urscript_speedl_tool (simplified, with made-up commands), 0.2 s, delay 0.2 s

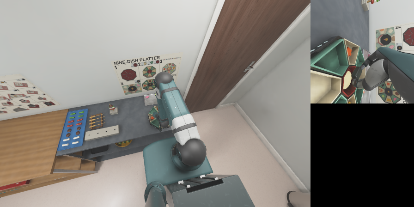R 36 905 472, 32 83 46, -81 -1 59, 20, tips 15 21 124, 15 70 125, 6 43 68. Base. Camera 985, 0 83 56, 100 0 0

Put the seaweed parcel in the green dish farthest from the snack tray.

speedl(in_tool([0.066, -0.012, -0.011, -0.05, 0.04, -0.05]), a=5)
rq_move(241)
set_thumb([0.000, 0.000, 0.000])
set_index([0.000, 0.000, 0.000])
set_middle([0.000, 0.000, 0.000])
set_base([0.000, 0.000, 0.00])
